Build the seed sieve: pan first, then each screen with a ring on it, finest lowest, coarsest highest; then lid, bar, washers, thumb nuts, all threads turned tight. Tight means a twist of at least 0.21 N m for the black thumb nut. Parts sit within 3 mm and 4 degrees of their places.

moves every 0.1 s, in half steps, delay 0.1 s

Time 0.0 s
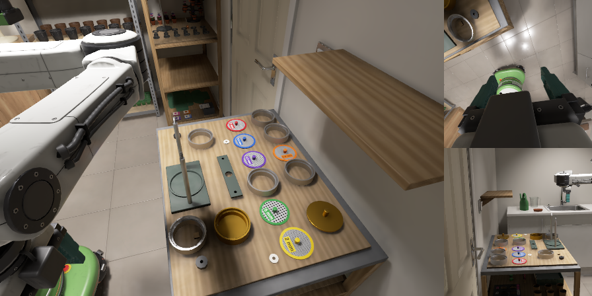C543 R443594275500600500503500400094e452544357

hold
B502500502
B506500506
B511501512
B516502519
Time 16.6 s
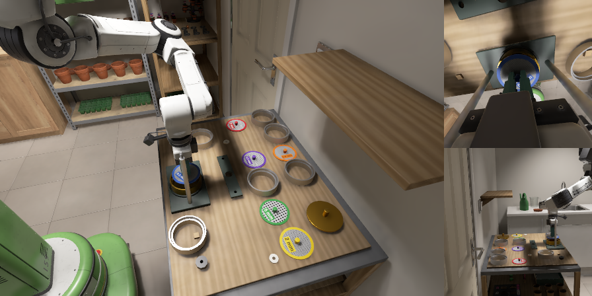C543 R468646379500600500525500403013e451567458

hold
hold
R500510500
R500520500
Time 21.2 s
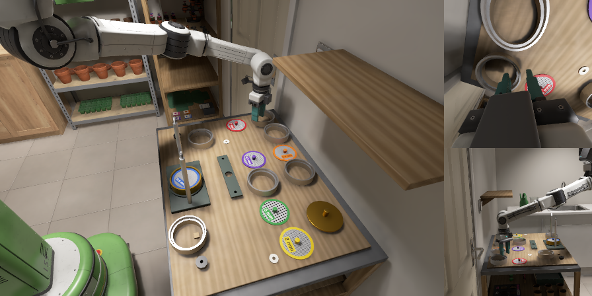C543 R537654463500600500438500422036e461567450

R500530500
R500522500
R499516498
hold
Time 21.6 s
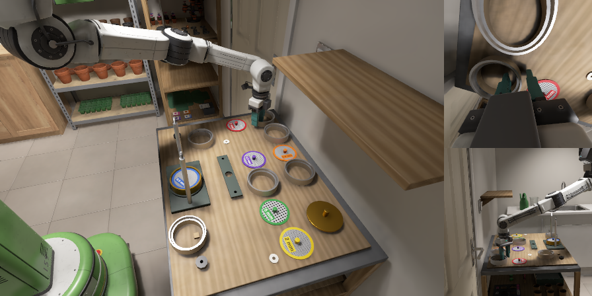C543 R537659463499600500438500422036e462570448

hold
R500498500501500498465
hold
R498500501500500500500
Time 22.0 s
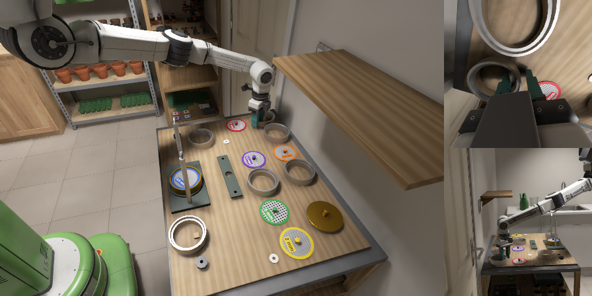C543 R537660463501600500438501422036e461571448

R500500500
hold
R500498500
hold
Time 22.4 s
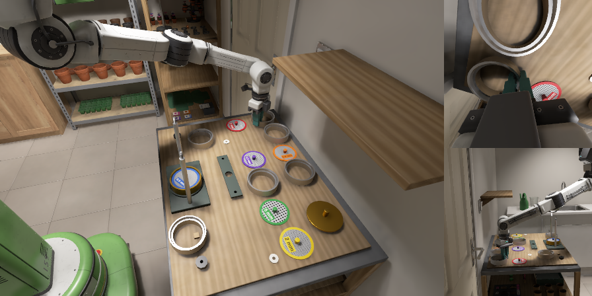C543 R537660463500600500438500422012e462571448

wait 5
R498498501
hold
hold
hold
R497472497e494476516
R495446489500502500500
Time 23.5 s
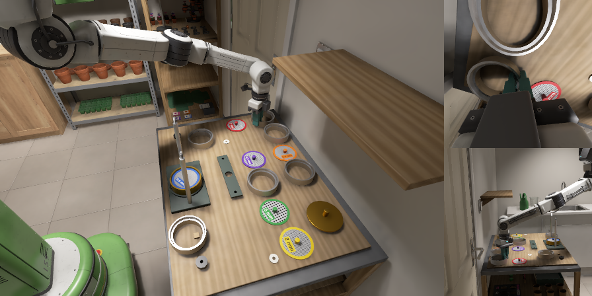C543 R537660463500600500438500422012e462571448

R487430466500506500500
R475432440500508500500
R464440421500510500500e464450541
R458456408500510500500e471456531
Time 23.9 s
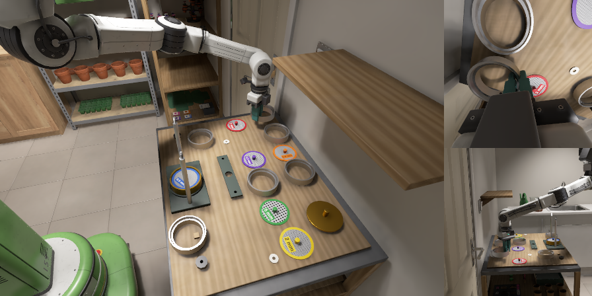C543 R534648457500600501435501424012e456562456

R456470400498510501500e483470519
R455476398498512501500e491478511
R455480398500512500500e494480508
R455482398500512500500e504482501
